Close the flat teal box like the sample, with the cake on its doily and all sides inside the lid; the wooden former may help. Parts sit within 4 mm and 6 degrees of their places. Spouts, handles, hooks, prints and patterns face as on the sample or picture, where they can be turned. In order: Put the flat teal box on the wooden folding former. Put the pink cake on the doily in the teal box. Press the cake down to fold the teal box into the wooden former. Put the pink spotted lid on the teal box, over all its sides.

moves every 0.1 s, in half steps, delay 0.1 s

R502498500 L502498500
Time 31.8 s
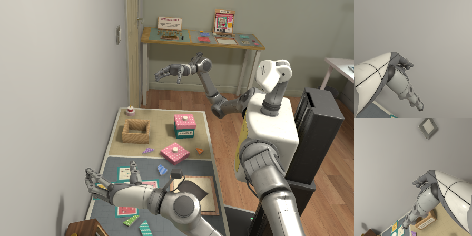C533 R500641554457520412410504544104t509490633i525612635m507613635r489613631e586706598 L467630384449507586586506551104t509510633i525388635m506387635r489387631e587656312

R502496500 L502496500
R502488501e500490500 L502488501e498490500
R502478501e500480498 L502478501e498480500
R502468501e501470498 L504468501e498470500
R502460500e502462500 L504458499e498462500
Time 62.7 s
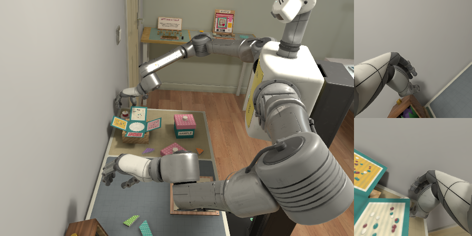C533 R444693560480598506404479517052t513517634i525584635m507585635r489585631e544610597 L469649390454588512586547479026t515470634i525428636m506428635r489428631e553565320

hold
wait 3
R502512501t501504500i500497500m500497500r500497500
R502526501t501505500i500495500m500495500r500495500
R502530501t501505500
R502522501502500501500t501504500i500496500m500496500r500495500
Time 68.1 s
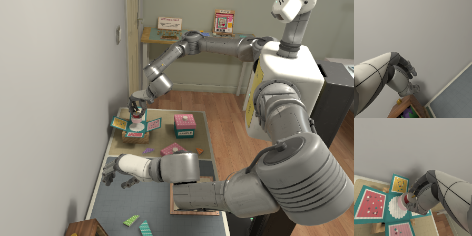C533 R466679524491599511411487543026t515530634i525572635m507571635r489567631e529605583 L469649390454588512586547479026t515470634i525428636m506428635r489428631e553565320

R504534501502500501500t499511498
R502524501t499511497
R502520501t499511497
R504518499t499511497
R504520501t499510497
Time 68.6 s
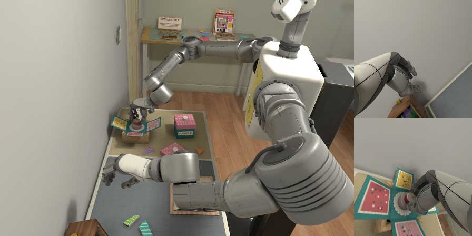C533 R466687524491599513411486543026t515530634i525572635m507572635r489567631e529610581 L469649390454588512586547479026t515470634i525428636m506428635r489428631e553565320

R502524501t499510497
R502526501t499509497
R502520501t499510498
Rt499510498
R502504501t499510498
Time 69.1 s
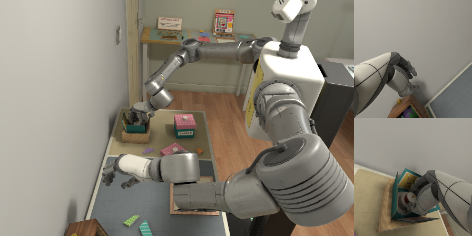C533 R466692524491599513411486543026t515530634i525572635m507572635r489567631e529612580 L469649390454588512586547479026t515470634i525428636m506428635r489428631e553565320

Rt499510498
Rt499510498
Rt499510498
Rt499510498
Rt499510498
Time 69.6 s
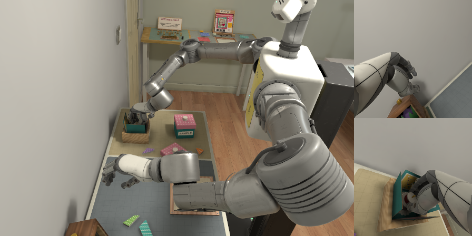C533 R466692524491599513411486543026t515530634i525572635m507572635r489567631e529612580 L469649390454588512586547479026t515470634i525428636m506428635r489428631e553565320

Rt499510497
Rt499505499i500496500m500498500
Rt500500499i500499500m500499500
Rt500499500i500501500m500501500r500501500
hold
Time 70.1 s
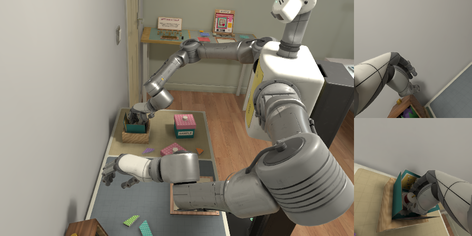C533 R466692524491599513411486543028t515529634i525573636m507572635r489567631e529613580 L469649390454588512586547479026t515470634i525428636m506428635r489428631e553565320

Rt500499500i500501500m500502500r500502500
R502498501i500501500r500502500
Rt499495500i500505500m500505500r500506500
Rt499494500i500506500m500505500r500510500
Ri500504500m500504500r500510500
Rm500502500
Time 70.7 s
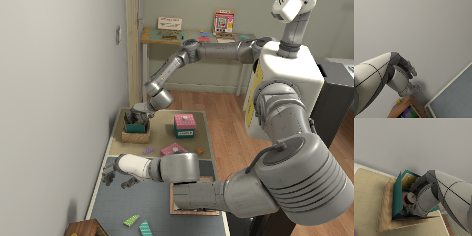C533 R466692524491599513411486543040t514522634i525579636m507578635r489578631e529613580 L469649390454588512586547479026t515470634i525428636m506428635r489428631e553565320

hold
hold
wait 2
R504480501
R506460500
R506440500495500497500
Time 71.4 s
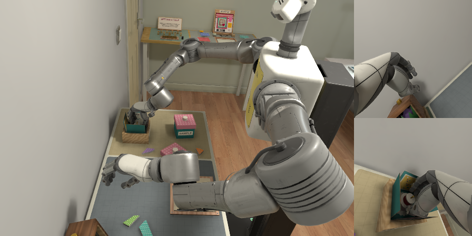C533 R466688524490599513411486543042t514522634i525579636m507579635r489580631e529610581 L469649390454588512586547479026t515470634i525428636m506428635r489428631e553565320

R506430500490500492500
R526438489487500489500e512474524
R546456478485498487500e513486519
R548478478487498491500
R539494482492500494500
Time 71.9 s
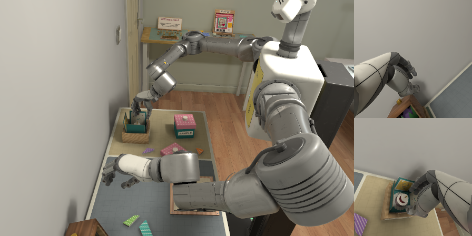C533 R474675519499600502410498543042t514522634i525579636m507579635r489580631e532603586 L469649390454588512586547479026t515470634i525428636m506428635r489428631e553565320

R522502490
R510500498498500499500
hold
hold
Rt500498500i499502500m499502500r500502500
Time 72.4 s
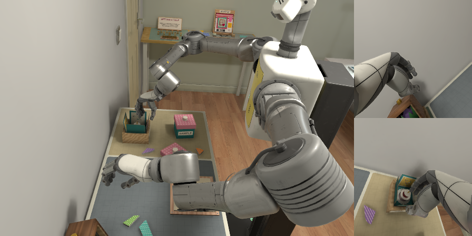C533 R477675518500600500410500543042t514522634i525579636m507579635r489580631e532604586 L469649390454588512586547479026t515470634i525428636m506428635r489428631e553565320

Rt499495500i499505500m499506500r500505500
Rt499492500i500508500m500509500r500508500
Rt498490500i500510500m500510500r500510500
Rt498489500i500511500m500510500r500511500
Rt498489500i500511500m500511500r500511500
Rt498489500i500511500m500511501r500511500
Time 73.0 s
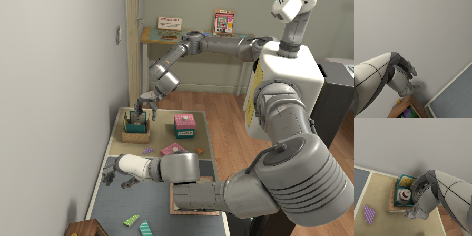C533 R477675518500600500410500543069t512508634i525593636m506593635r489594631e532604586 L469649390454588512586547479026t515470634i525428636m506428635r489428631e553565320

Rt498490500i500511500m500511500r500511500
Rt498490500i500510500m500510500r500510500
Rt499490499m500510500r500509500
Ri500506499m500507500r500506500
hold
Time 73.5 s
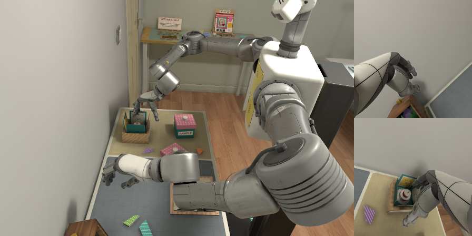C533 R477675518500600500410500543103t509491633i525609636m506611636r489611632e532604586 L469649390454588512586547479026t515470634i525428636m506428635r489428631e553565320

R508510498
R517526494r500501500
R521538493
R519544495
R514542497
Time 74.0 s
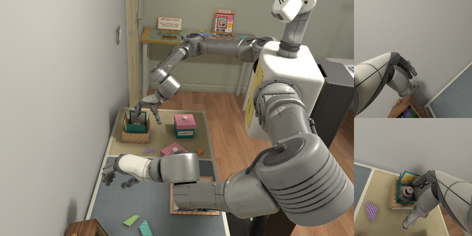C533 R480681517500600500410500543104t509490633i525613635m506613635r489613632e532609585 L469649390454588512586547479026t515470634i525428636m506428635r489428631e553565320

R508536500
R504528501
R502522500
R502524500
R502530501
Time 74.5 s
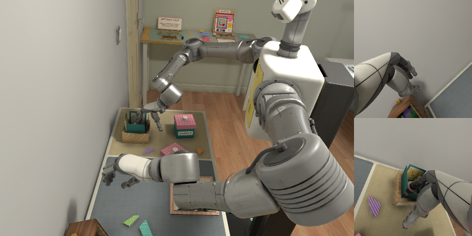C533 R481689516499600500410499543104t509490633i525613635m506613635r489613632e532613584 L469648390454588512586547479026t515470634i525428636m506428635r489428631e553565320

R502532501500500498500
R500526502
R502516501m501499500
hold
R504488501
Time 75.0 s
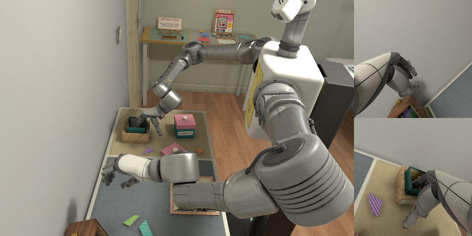C533 R481696516499600501410499543104t509490633i525613635m507613635r489613632e533616583 L469649390454588512586547479026t515470634i525428636m506428635r489428631e553565320

R502468501
R495450505
R484438510m499500500
R480442511
R480454511
